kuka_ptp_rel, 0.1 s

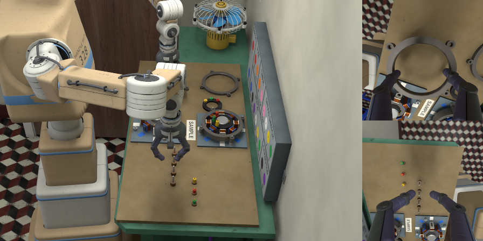R joints 105 38 -118 117 -68 2 -6, 342 -271 986, 0 0 -100, -99 14 0, 30, tips 0 -23 146, 0 23 146. L joints 86 25 -107 94 -71 -6 -4, 385 210 915, 1 0 -100, 96 29 1, 93, tips 0 53 148, 0 -57 151. Torso joints 605. Base. Camera 220 -1295 2049, 11 74 -66, 99 -12 3

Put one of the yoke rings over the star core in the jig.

R: GRIP(29.9)
L: PTP_REL {A1 0.38, A2 -3.92, A3 0.06, A4 0.50, A5 -0.42, A6 -0.03, A7 -2.99}
L: GRIP(126.1)
L: SET_index({index_x 0.0, index_y -0.8, index_z -1.3})
